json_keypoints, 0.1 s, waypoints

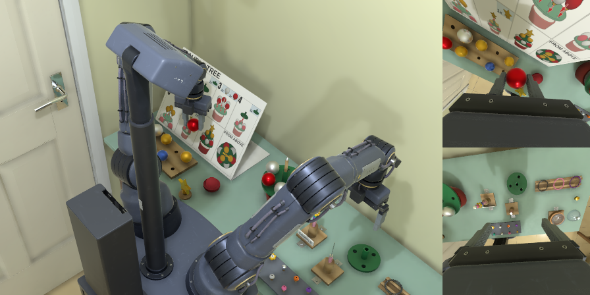R 444 -277 280, 0 0 -100, -2 -100 0, 110. L 382 356 188, 0 0 -100, 44 -90 0, 43. Base. Camera -499 -785 1497, 47 54 -70, 76 -65 2
{"right": {"points": [443.9, -277.1, 400.1, 445.2, -211.9, 280.2, 442.8, -341.8, 279.9]}, "left": {"points": [381.4, 355.5, 308.2, 395.6, 327.2, 188.2, 367.5, 384.0, 188.3]}, "base": [0.0, 0.0, 0.000]}

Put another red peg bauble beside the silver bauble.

{"right": {"points": [444.2, -277.5, 399.9, 445.5, -212.1, 280.1, 443.1, -342.1, 279.7]}, "left": {"points": [403.2, 298.9, 317.6, 412.6, 273.7, 197.6, 394.0, 324.3, 197.6]}, "base": [0.2, -0.4, 0.000]}
